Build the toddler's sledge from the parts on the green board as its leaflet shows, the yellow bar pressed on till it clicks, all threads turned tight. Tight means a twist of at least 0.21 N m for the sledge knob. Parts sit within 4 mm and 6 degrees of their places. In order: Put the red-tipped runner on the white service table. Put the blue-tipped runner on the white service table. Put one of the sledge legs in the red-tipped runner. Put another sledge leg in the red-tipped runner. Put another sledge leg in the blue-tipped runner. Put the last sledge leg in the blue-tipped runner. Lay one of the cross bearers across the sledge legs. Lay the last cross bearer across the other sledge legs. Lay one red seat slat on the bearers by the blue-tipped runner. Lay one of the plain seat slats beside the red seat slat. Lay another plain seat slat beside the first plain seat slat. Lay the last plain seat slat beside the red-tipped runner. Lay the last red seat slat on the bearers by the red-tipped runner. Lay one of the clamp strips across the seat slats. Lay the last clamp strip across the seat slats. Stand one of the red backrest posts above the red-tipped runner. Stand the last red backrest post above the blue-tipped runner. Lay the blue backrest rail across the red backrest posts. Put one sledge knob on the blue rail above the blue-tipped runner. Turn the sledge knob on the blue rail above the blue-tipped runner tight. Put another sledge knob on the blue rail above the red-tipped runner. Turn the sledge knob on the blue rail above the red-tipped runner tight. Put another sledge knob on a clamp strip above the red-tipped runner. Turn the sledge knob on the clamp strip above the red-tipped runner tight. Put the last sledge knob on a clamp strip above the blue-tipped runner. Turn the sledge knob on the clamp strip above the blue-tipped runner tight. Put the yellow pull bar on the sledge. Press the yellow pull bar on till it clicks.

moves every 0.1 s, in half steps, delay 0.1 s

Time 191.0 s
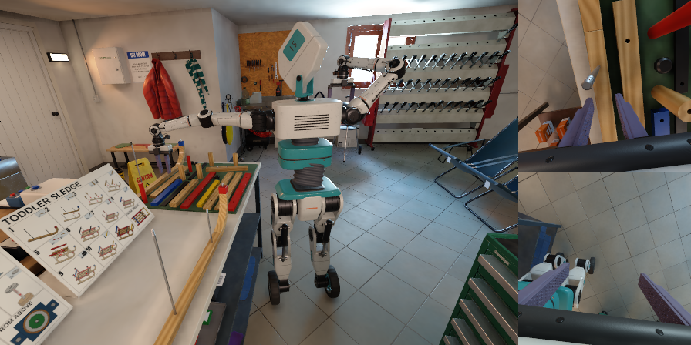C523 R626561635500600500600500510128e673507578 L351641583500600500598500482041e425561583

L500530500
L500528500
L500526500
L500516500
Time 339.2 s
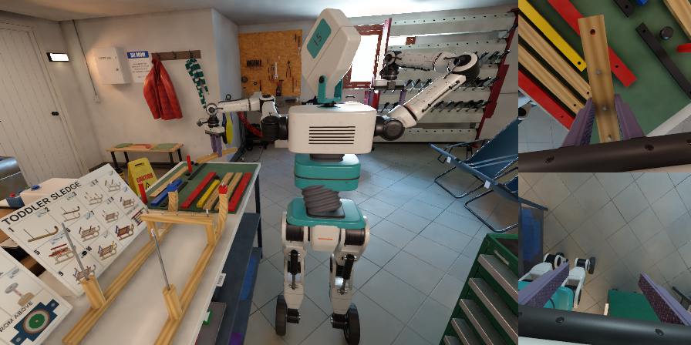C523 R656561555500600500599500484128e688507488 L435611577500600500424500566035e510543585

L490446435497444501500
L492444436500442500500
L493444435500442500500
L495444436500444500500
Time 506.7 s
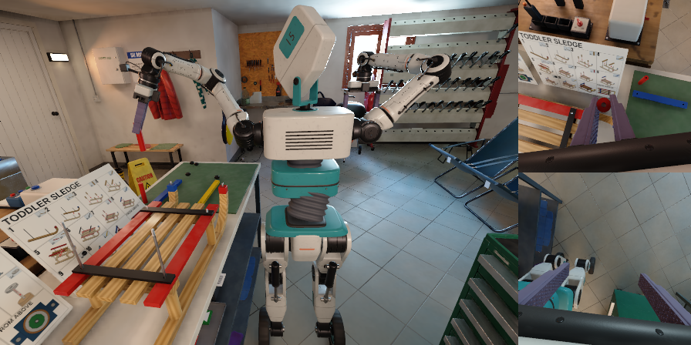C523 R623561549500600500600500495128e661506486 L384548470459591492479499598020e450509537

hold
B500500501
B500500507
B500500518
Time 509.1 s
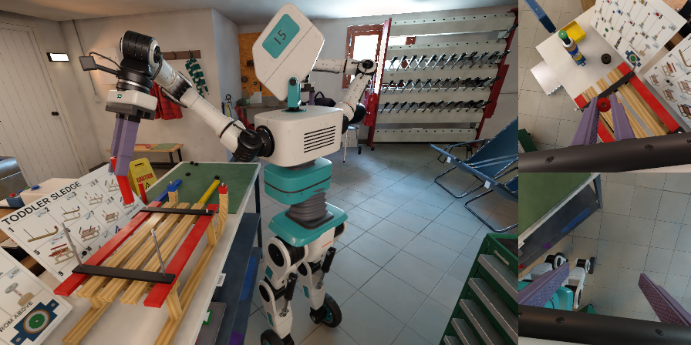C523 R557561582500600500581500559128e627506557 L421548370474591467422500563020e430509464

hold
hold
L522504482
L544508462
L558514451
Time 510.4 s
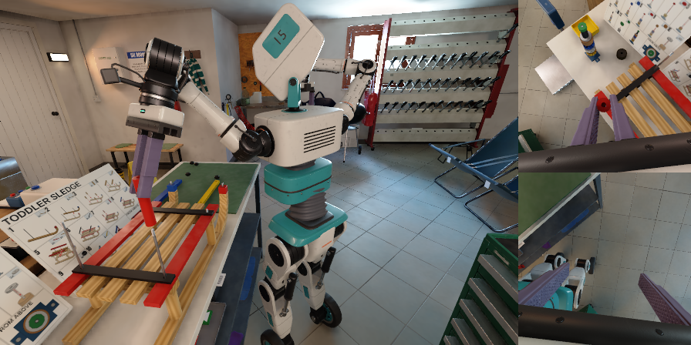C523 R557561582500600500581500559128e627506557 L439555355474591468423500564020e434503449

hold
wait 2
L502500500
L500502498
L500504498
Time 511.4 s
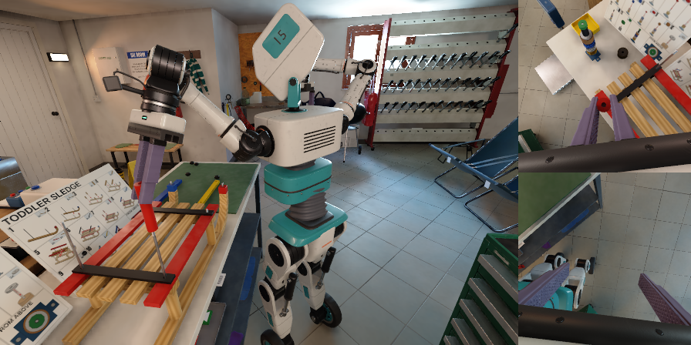C523 R557561582500600500581500559128e627506557 L439558355474591468423500564020e433503448

L500510500
L500510500
L500510500
L500510500
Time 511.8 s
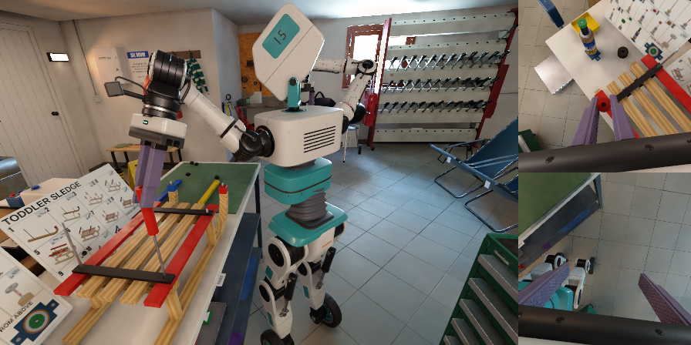C523 R557561582500600500581500559128e627506557 L439560355474591468423500563020e433504448

L500510500
L500508500
L500508500
L500508502
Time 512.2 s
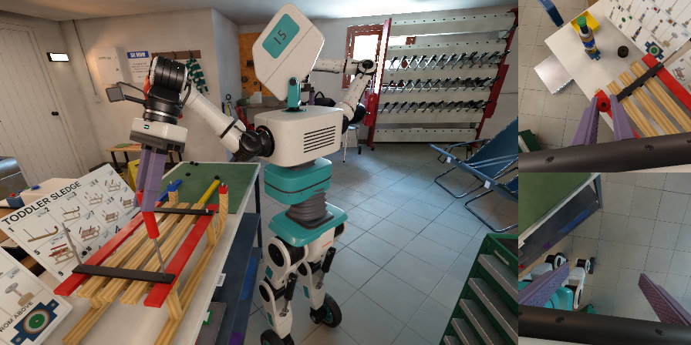C523 R557561582500600500581500559128e627506557 L439562355474591468423500564020e433504448

hold
hold
L500500500
hold
L500514500
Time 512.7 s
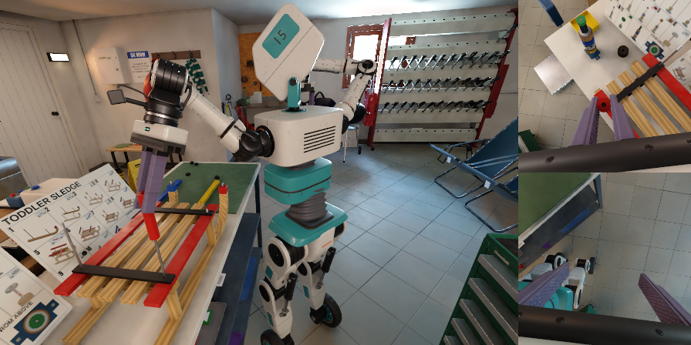C523 R557561582500600500581500559128e627506557 L439563355474591467423500564020e432504448

L500538500
L500558500
L500566500
L502570500
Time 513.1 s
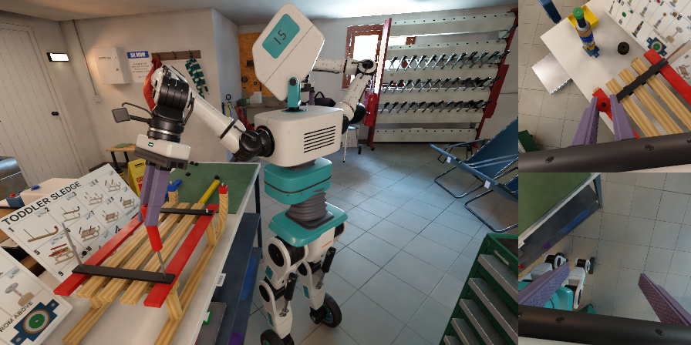C523 R557561582500600500581500559128e627506557 L439572355474591468423500564020e431506447

L502570500
L502564500e497504488
L500552500e500502490
L500536500
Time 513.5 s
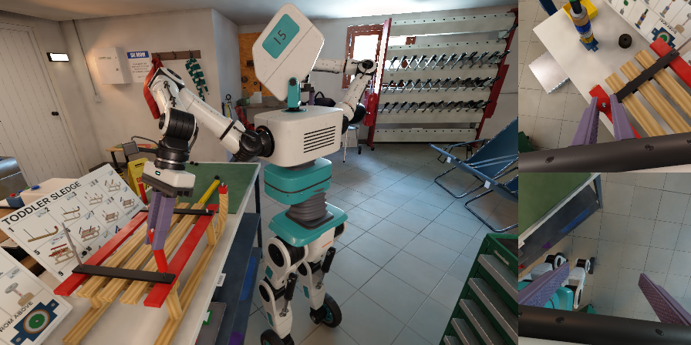C523 R557561582500600500581500559128e627507557 L439587355474591468423500564020e430508445

L500524500
L500514502
hold
L500500500
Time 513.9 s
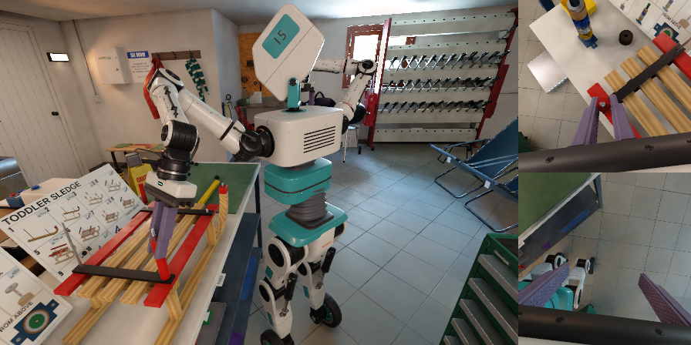C523 R557561582500600500581500559128e627507557 L439592355474591467423500564020e429508443

hold
hold
L500500500500500500518
hold
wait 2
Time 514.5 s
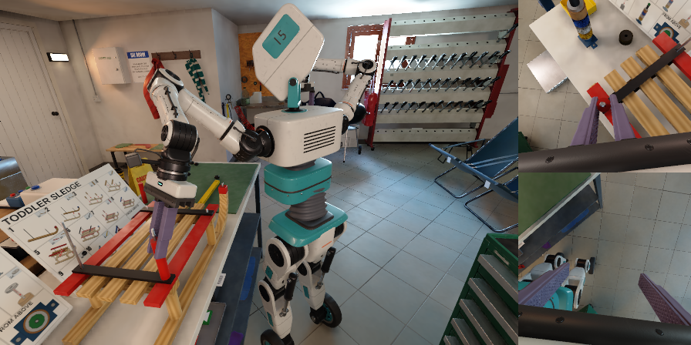C523 R557561582500600500581500559128e627507557 L439592355474591468423500564037e429508443

hold
hold
L503482505
L511454512
L514436517
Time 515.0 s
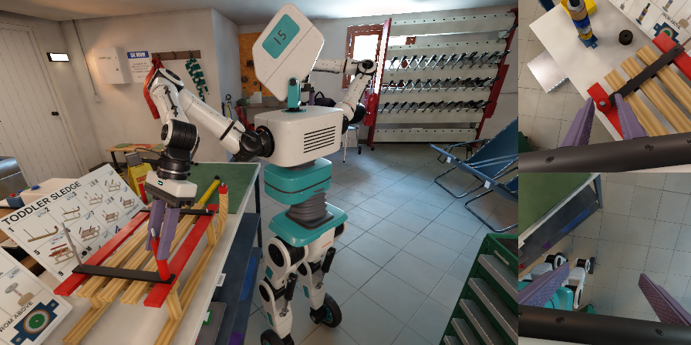C523 R557561582500600500581500559128e627507557 L439590355474591468423500564038e429508444

L513432519
L510450514
L505480505
hold
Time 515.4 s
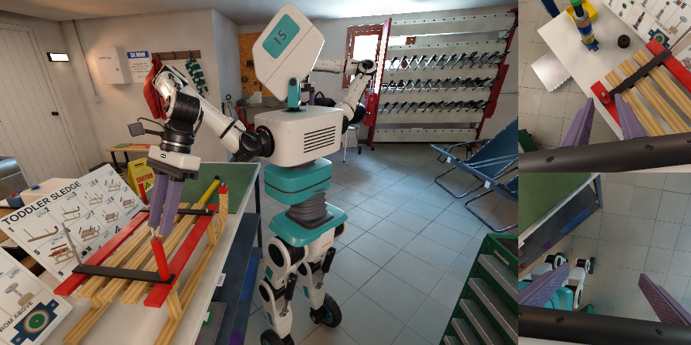C523 R557561582500600500581500559128e627507557 L442577359474591467423501563038e431506450

hold
hold
hold
L499500502
hold
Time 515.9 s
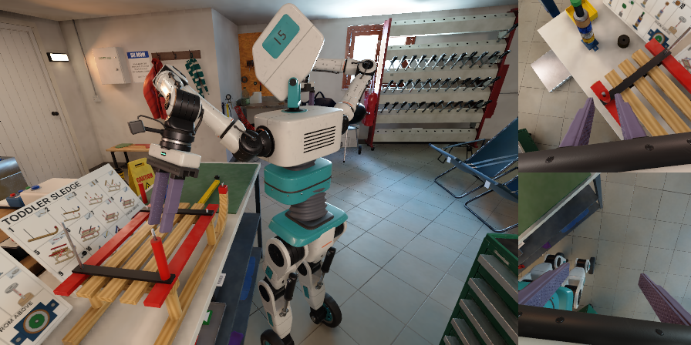C523 R557561582500600500581500559128e627507557 L442577359474591468423500564038e431506450

hold
hold
L493470512500502500500
L480444529500506500500
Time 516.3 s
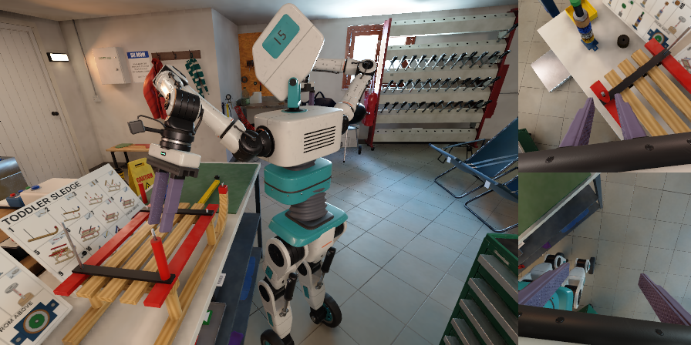C523 R557561582500600500581500559128e627507557 L442576359474591468423500564038e431506450

L461444561500514500500
L442460590500522500500
L433478605500526500500
L430490608500528500500
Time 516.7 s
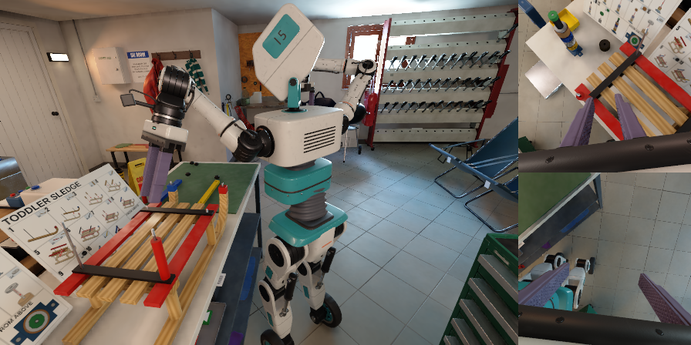C523 R557561582500600500581500559128e627507557 L432565375470591470431501573038e433507465

L430498608502528500500
L430500610502528500500
L430502610502528501500
L430502610502528501500e539530575
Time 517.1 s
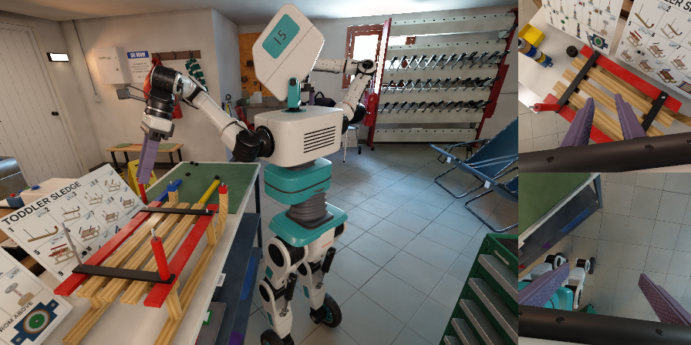C523 R557561582500600500581500559128e627507557 L417564399465591477448502586038e437515486

L430502610502528501500
L430500610502528501500
L430500610502530500500
L430500610502530501500
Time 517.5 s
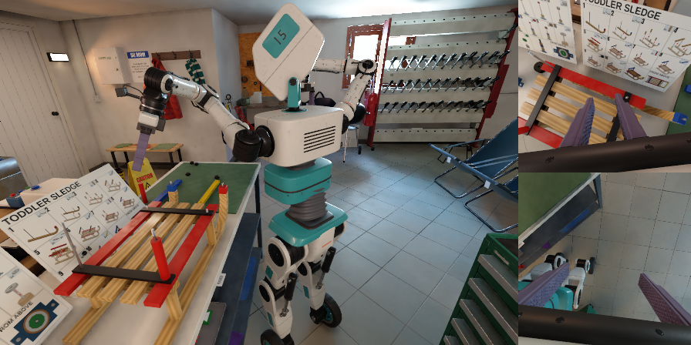C523 R557561582500600500581500559128e627506557 L401565424461591485467501594038e445523502

L430502610502528501500
L430504610502528501500
L429510608500528502500
L429516608500528502500e519520518
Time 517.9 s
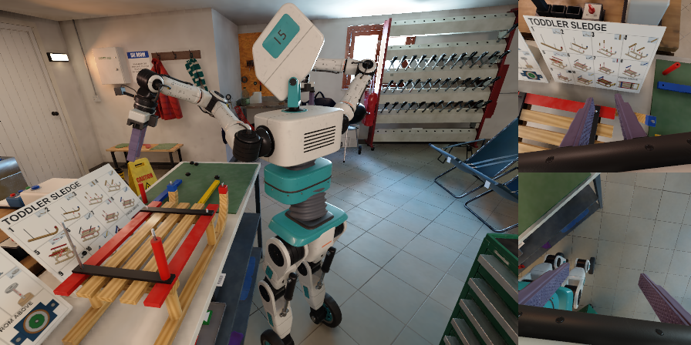C523 R557561582500600500581500559128e627506557 L386566448459591494488501599038e452530510

L431526607502528501500
L433532607502526501500
L432540603502526501500
L434548600503526503500
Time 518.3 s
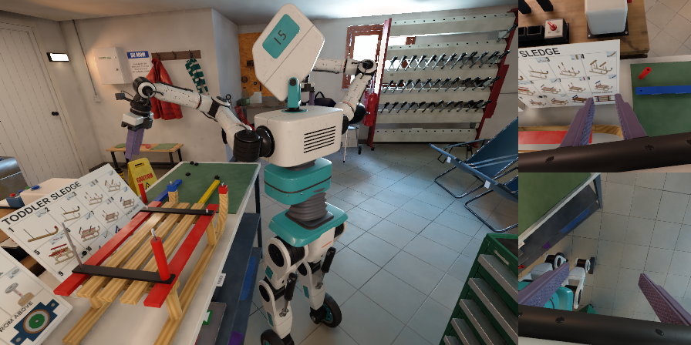C523 R557561582500600500581500559128e627507557 L372572472459591502508501600038e455536514

L437556598503526503500e493530506
L441562595502524501500e490528502
L442570590502522501500e485530499
L445576586503522503500
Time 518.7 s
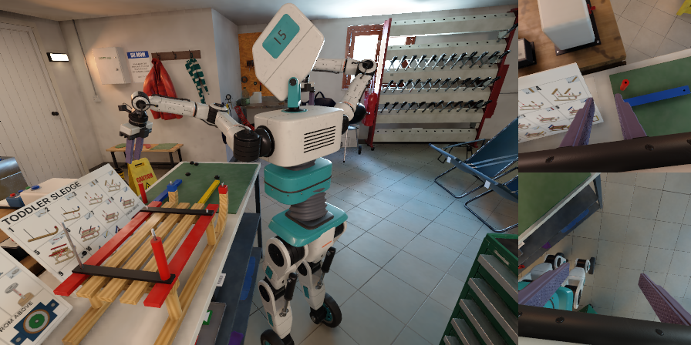C523 R557561582500600500581500559128e627506557 L359585493461591510527501596038e453543515

L451586576503520503500
L458592564502516501500
L471584540500510502500
L485568516500506502500
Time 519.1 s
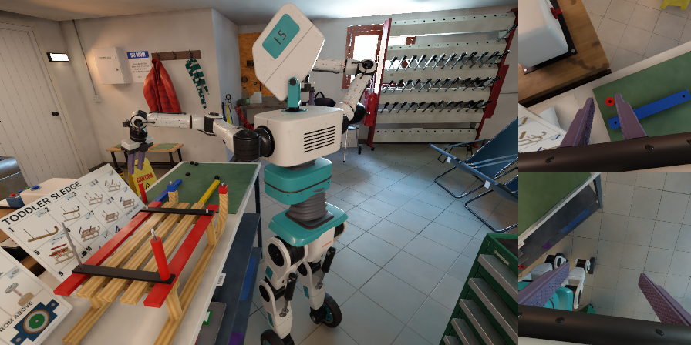C523 R557561582500600500581500559128e627506557 L349605509463591516540500592038e448552514

L495538505
hold
hold
hold
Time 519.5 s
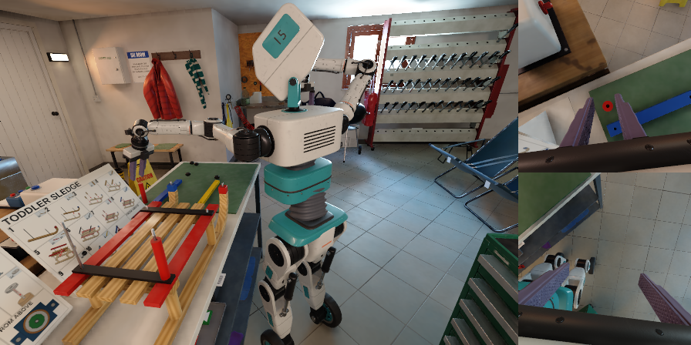C523 R557561582500600500581500559128e627506557 L348612510462591517541500591038e447558514

hold
L500524500
L500546502
L501550504502500501500e505518503
L501542504
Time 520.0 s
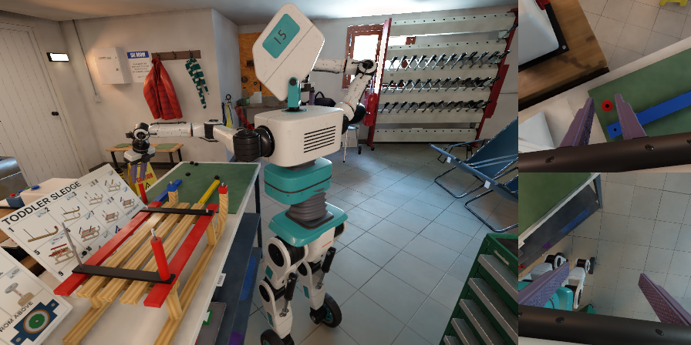C523 R557561582500600500581500559128e627506557 L348618510462591517541500591038e448561514

L500534502
L500530500
L500530500
L500528500
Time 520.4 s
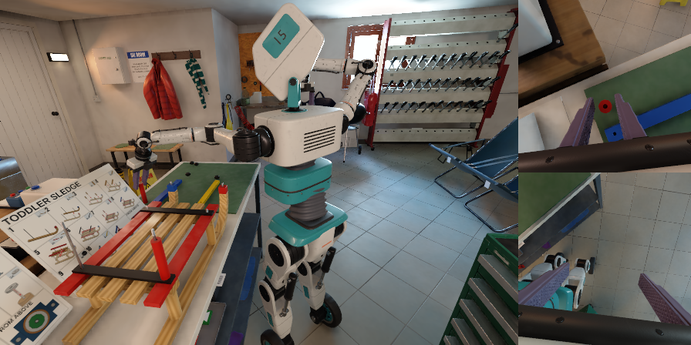C523 R557561582500600500581500559128e627506557 L348625511461591518541500591038e448564514

L500516500
hold
hold
L500500500500500500462
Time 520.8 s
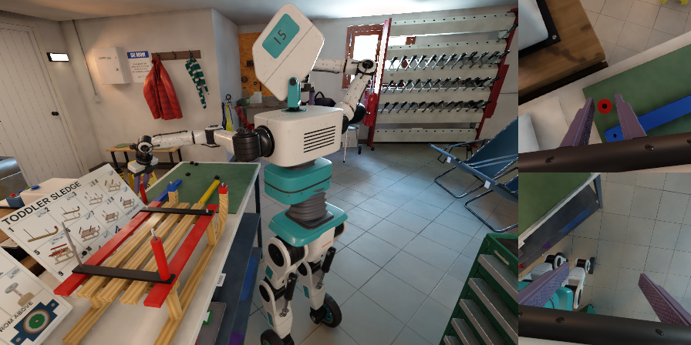C523 R557561582500600500581500559128e627506557 L349629511461591518541500591038e448566514

hold
hold
hold
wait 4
L500476500
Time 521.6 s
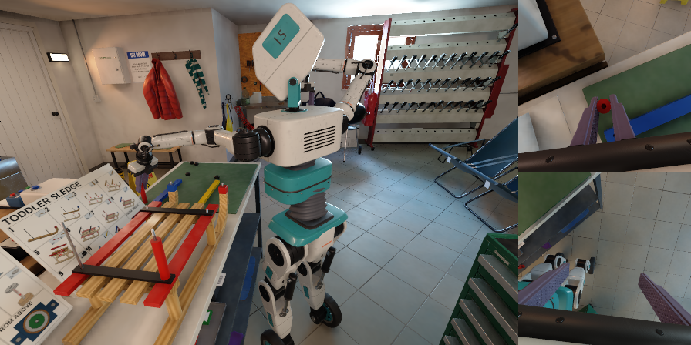C523 R557561582500600500581500559128e627506557 L348629511461591518541500591020e448566514

L500454500
L500448500
L500454500
L500472500
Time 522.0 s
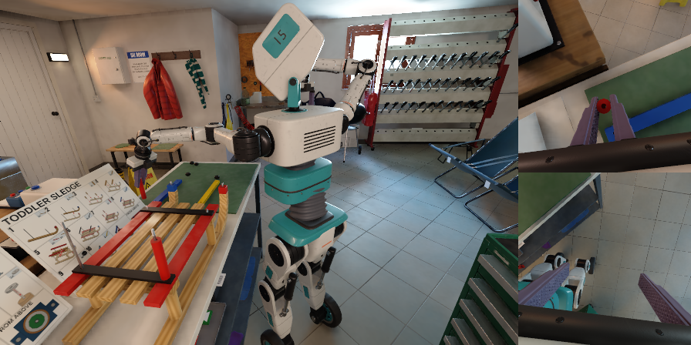C523 R557561582500600500581500559128e627506557 L349621511461590518541500591020e448562514

hold
hold
hold
Re498500500 L501466496e498476499
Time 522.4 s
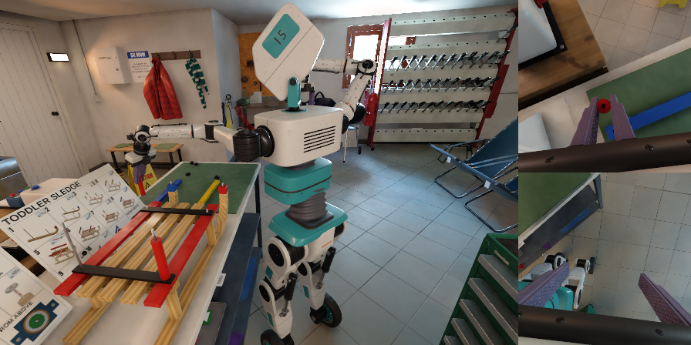C523 R557561582500600500581500559128e627506557 L349618511461591518541500591020e448561514

L502428489500498500500e495456497
L503398479500494500500e497444495
L506386464500492500500
L507384453500490498500
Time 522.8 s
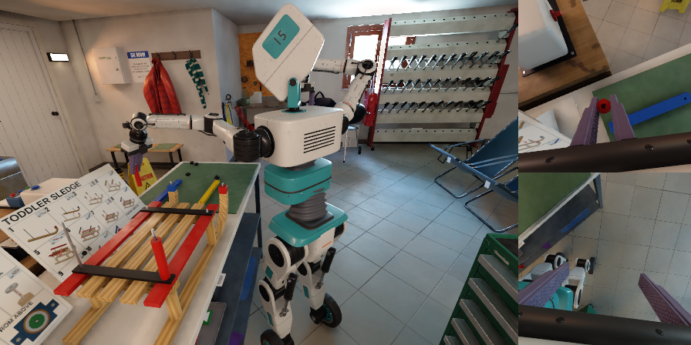C523 R557561582500600500581500559128e627507557 L349600507461590517539500592020e448553514

L510386446500490498500
L509388442500488500500
L510390440500488500500e492440475
L510390438500488500500e490436469
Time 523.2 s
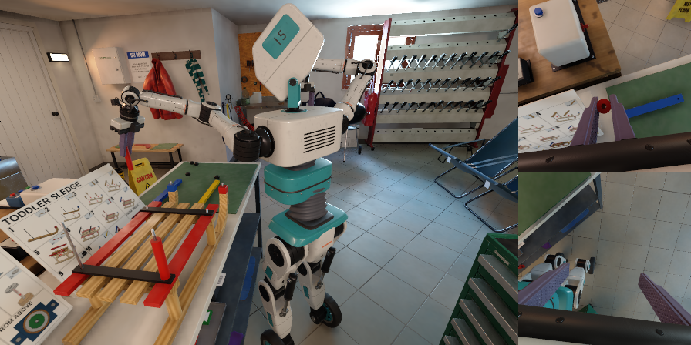C523 R557561582500600500581500559128e627507557 L351575495460591513531500595020e446540510

L512390437500486500500e487440464
L512396431500484500500e486444458
L512402423500484500500e487444454
L514412412500482500500e486448452
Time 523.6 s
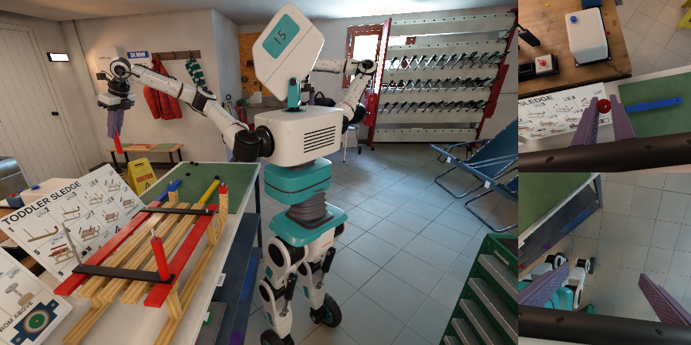C523 R557561582500600500581500559128e627507557 L354551480458591509520499598020e443526502

L517424401498480500500e486456452
L521448390498478500500e487466456
L520472380500476500500e484476459
L521496375500474500500e481488465
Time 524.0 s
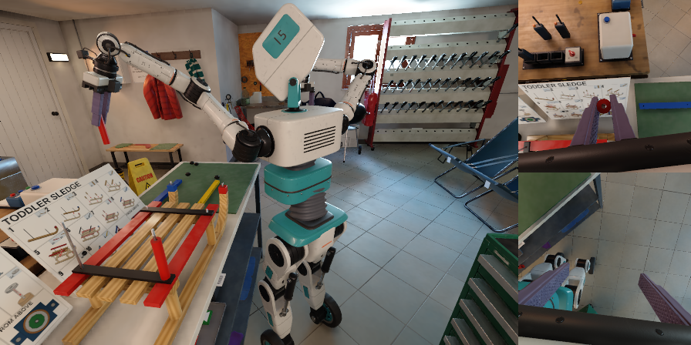C523 R557561582500600500581500559128e627507557 L358537457458591502504500600020e440516491

L523512373500474500500e480496470
L523522375498474500500e478500468
L524528377498474500500e475502467
L524534377498474500500
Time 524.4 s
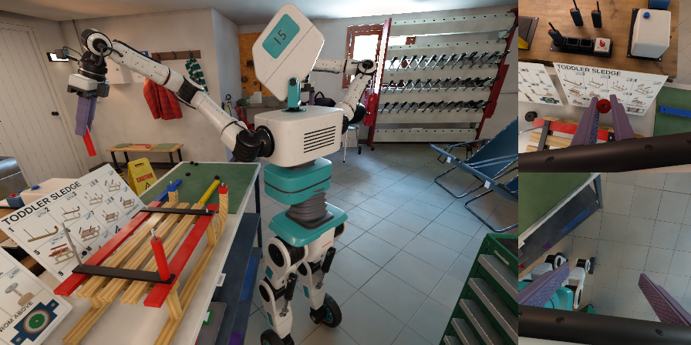C523 R557561582500600500581500559128e627507557 L363540428458591494484499599020e435514483

L521536382498474500500
L518534403498478499500
L514526431500486498500
L508514463500492500500
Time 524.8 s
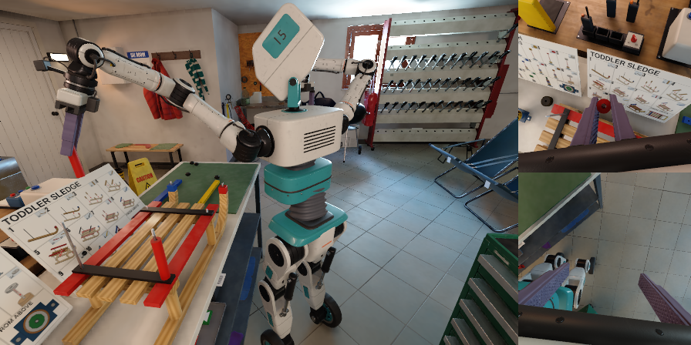C523 R557561582500600500581500559128e627506557 L367548403460591486466500594020e428516473

hold
hold
hold
hold
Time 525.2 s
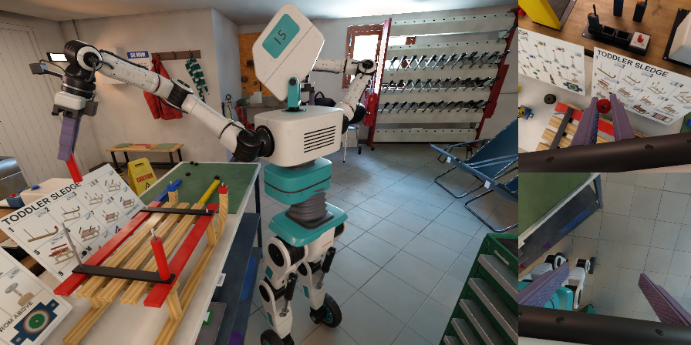C523 R557561582500600500581500559128e627506557 L368548402460591485465500594020e428516473

hold
L511502470
L523506435e496484460
L535510405e497478439
L539510392e496480425
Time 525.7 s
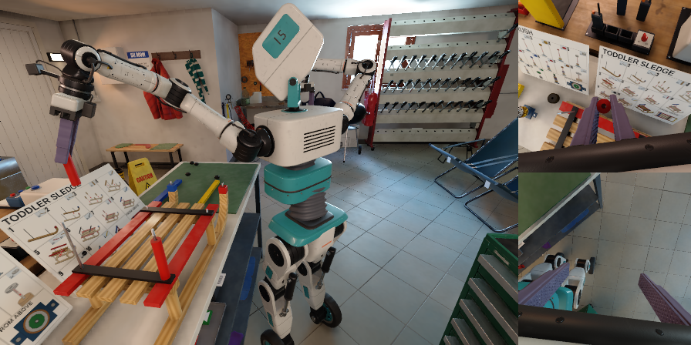C523 R557561582500600500581500559128e627506557 L370549395460591485465500594020e427515468

L539512398
L533512416
L521510443
L512508466
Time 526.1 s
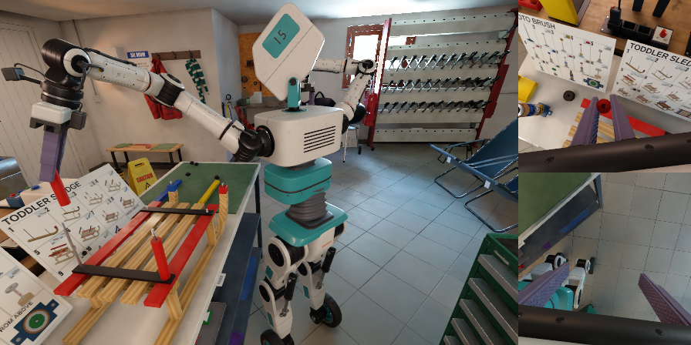C523 R557561582500600500581500559128e627506557 L378552373460591486465499594020e426511452

L508506475
L507508478498500500500
L507514480
L506516484
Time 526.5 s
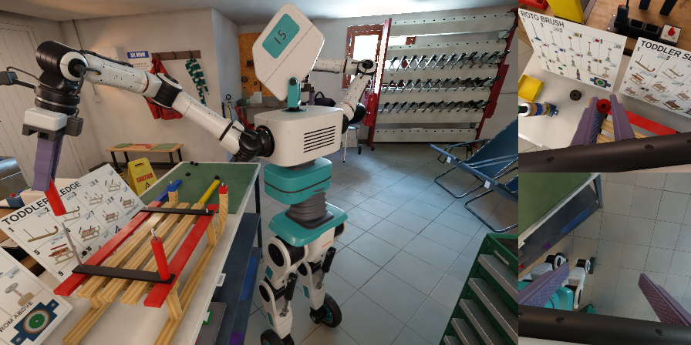C523 R557561582500600500581500559128e627506557 L380553367460591485465500594020e426511447

L504510493
hold
hold
hold
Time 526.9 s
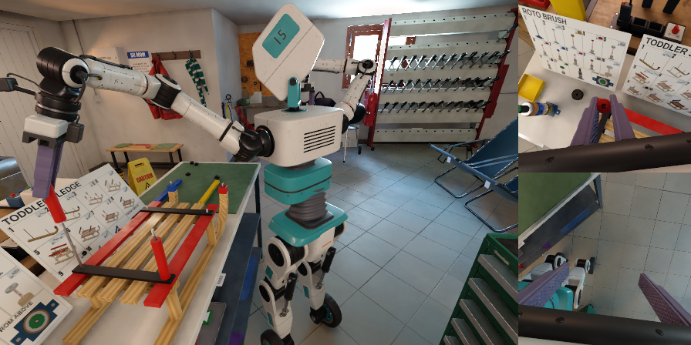C523 R557561582500600500581500559128e627506557 L381556365460590485465500594020e426512446

hold
L498500500
L499502502
L500506502
L500510500
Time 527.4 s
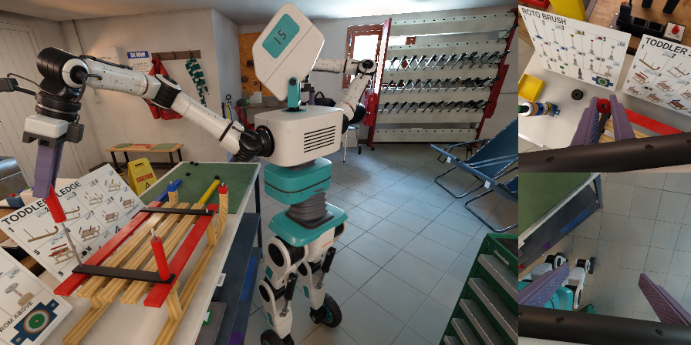C523 R557561582500600500581500559128e627506557 L381556365460590485465500594020e426512446

L500510500
L500510500
L500510500
L500510500
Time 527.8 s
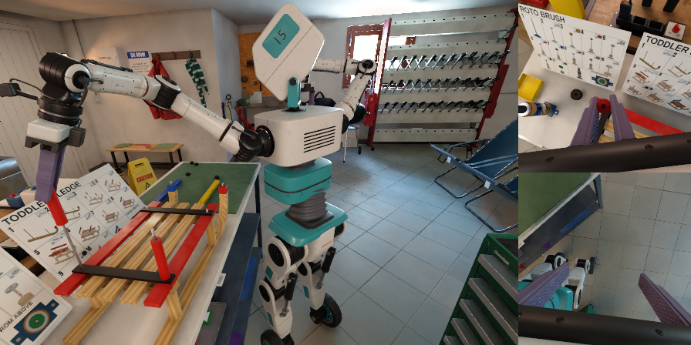C523 R557561582500600500581500559128e627506557 L381558365460590485465500594020e425513447

L500510500
L500510500
L500510500
L500510500
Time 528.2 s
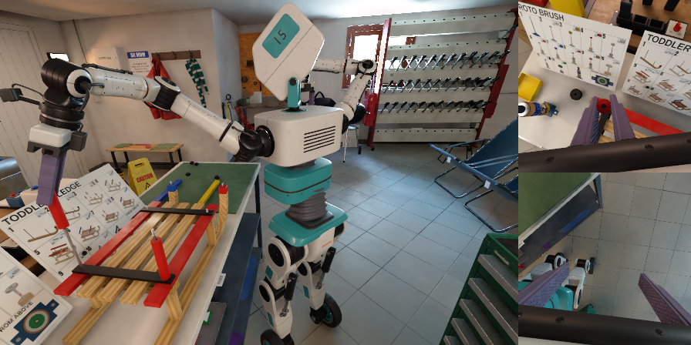C523 R557561582500600500581500559128e627506557 L381561365460590485465500594020e424514447

L500510500
L502508500
L500508498
L500502498500500500500
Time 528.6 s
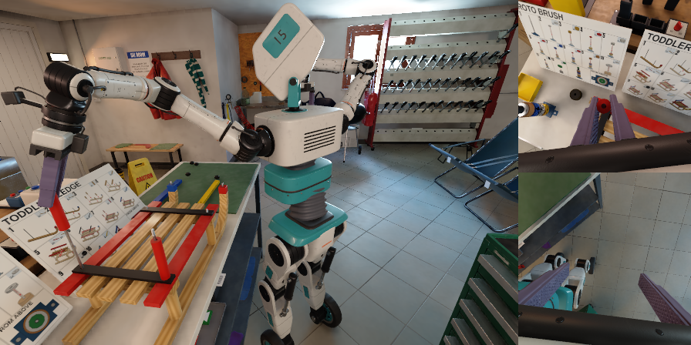C523 R557561582500600500581500559128e627506557 L381562365459590485465500594020e424514448

hold
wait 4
L500500500
L500496498501500498500
L500492498
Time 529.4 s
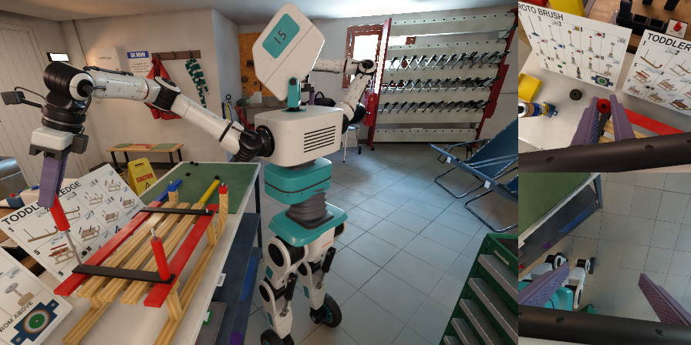C523 R557561582500600500581500559128e627506557 L381562365459590485465500594020e424514447

L500494500
hold
hold
hold
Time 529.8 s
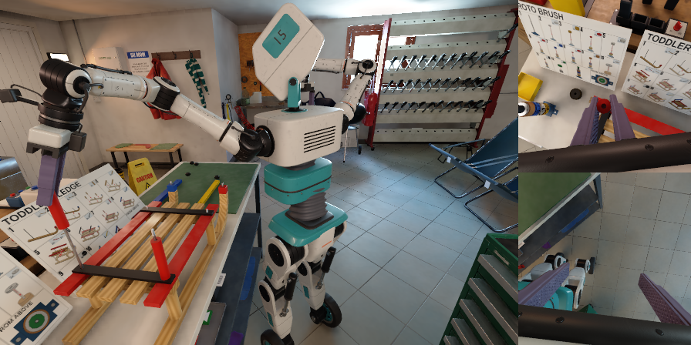C523 R557561582500600500581500559128e627506557 L381561365460591485465500594020e424514447

hold
L500504500
L500508500
L500510500
L500508500
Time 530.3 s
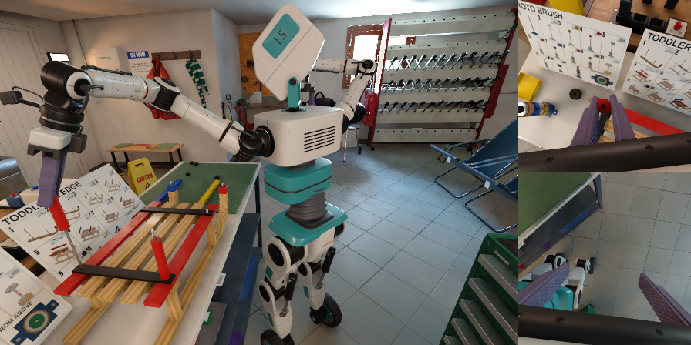C523 R557561582500600500581500559128e627506557 L381562365460591486465500594020e424514447

L500504500
L500502500
hold
hold
L500526500
